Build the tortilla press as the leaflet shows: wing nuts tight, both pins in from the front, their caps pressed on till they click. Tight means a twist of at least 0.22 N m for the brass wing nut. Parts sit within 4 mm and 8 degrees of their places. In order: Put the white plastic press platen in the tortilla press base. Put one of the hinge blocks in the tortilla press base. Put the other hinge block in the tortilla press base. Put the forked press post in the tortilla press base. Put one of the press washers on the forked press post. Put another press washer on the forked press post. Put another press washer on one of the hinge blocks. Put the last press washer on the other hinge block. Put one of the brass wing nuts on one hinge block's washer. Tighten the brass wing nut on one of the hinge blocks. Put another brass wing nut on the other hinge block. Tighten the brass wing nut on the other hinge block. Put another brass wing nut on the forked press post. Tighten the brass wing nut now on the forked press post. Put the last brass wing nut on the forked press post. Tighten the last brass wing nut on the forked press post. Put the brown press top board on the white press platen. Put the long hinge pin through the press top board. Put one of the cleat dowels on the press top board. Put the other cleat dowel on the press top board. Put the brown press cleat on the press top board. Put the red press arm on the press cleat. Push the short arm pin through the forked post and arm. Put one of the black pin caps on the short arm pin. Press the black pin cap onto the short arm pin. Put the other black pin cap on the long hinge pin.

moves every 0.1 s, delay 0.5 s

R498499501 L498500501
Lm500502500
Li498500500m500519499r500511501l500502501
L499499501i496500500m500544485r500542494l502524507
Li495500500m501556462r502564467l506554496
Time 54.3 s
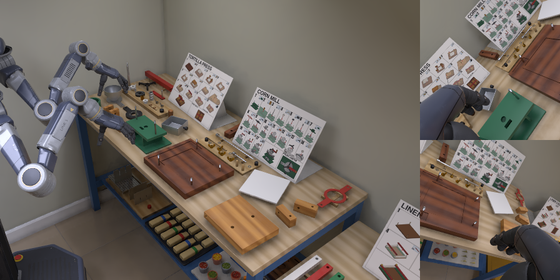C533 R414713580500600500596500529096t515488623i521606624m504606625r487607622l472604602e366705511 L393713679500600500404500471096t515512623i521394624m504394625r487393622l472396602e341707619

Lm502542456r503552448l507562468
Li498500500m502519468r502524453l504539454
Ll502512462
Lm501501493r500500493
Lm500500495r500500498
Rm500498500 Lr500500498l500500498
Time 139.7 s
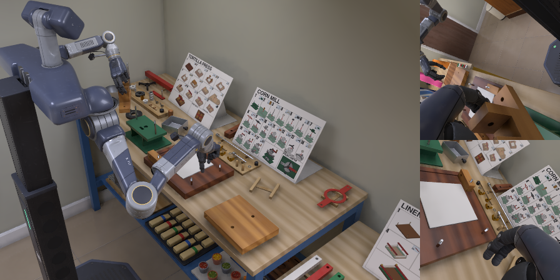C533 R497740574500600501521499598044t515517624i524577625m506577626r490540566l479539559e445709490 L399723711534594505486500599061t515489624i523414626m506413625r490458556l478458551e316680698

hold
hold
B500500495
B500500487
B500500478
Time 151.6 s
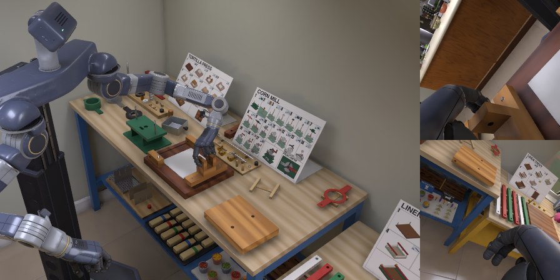C533 R417740454500600500593500538044t515517624i524577625m506577626r490540566l479539559e324709466 L498760616520595475577501564060t515489624i524413625m506413626r490457556l478458551e443699675

L499507500
L499506500
L499503501
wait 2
L500501500t502478497i499512500m500512499
Lt501500500i501500500m500501500
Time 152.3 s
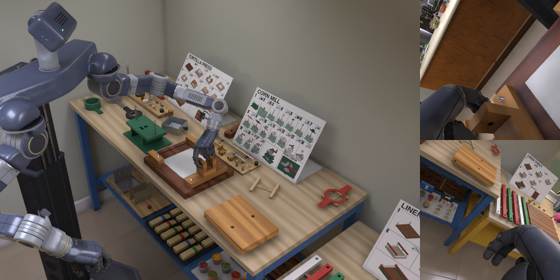C533 R417740454500600500593500538044t515517624i524577625m506577626r490540566l479539559e324709466 L498763616520595475577500564061t515489624i524413625m506413626r490457556l478458551e443701674

Lt500502500i500499500m500499500
Lt500502500i500497500m500497500
Lt500503500i500497500m500497500
Lt500510500i500493500m500493500r500501502l500501501
Lt500512500i500490500m500490500r500503503l501503503
Lt500508500i500494500m500494499r500502506l500501504
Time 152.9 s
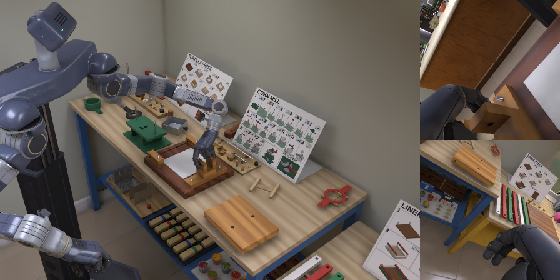C533 R417740454500600500593500538044t515517624i524577625m506577626r490540566l479539559e324709466 L498763616521595475577500564064t515491624i524412625m506411626r490457556l478458551e444701674

Lt500502500i500501500m500500499r500501504l501501503
Li500505500m500504499l500499504
Lr500500502l501501504
Lt500499500m500502500r500500502l501501504
L499492501r500500502
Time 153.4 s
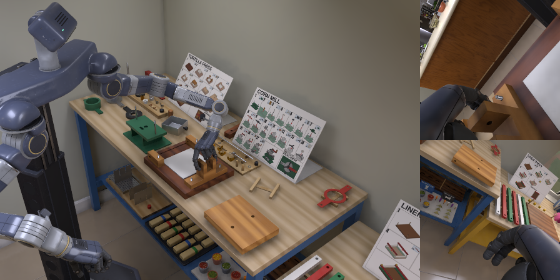C533 R417740454500600500593500538044t515517624i524577625m506577626r490540566l479539559e324709466 L499764616521595475577500564086t515502624i524401625m506401626r490460559l478460553e444701674

L499480501r500500502e501487505
L498473500r500500502
L498473500r500500502
L499480500
hold
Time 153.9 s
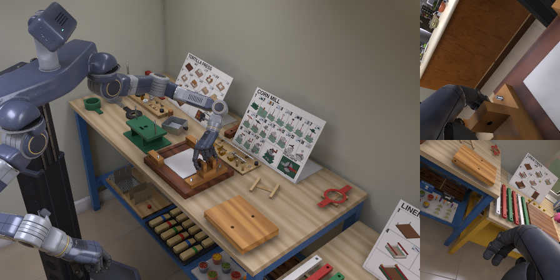C533 R417740454500600500593500538044t515517624i524577625m506577626r490540566l479539559e324709466 L499763616521595475577500564080t515501624i524406625m506405625r490460563l479461559e443701674

L499498500
hold
hold
Lt505497501i500497499m500499500
Lt530481500i501485496m500490501r500501507l500500501
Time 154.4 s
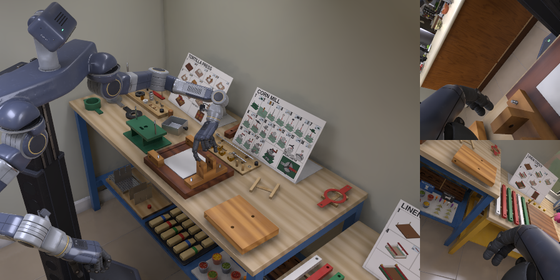C533 R417740454500600500593500538044t515517624i524577625m506577626r490540566l479539559e324709466 L498752616521595475577500564080t515501624i524406625m506406625r490460566l479461559e444695676

Lt553454488i501471489m499471497r499493532l500500514
Lt552430469i502459477m499456488r494453553l492479540
Lt521420455i502466476m498455479r494408534l481438538
Lt490435458m499470481r494408503l480420512
Lt479462476l487440491
Lt486486492i499501502m500498497l496476488
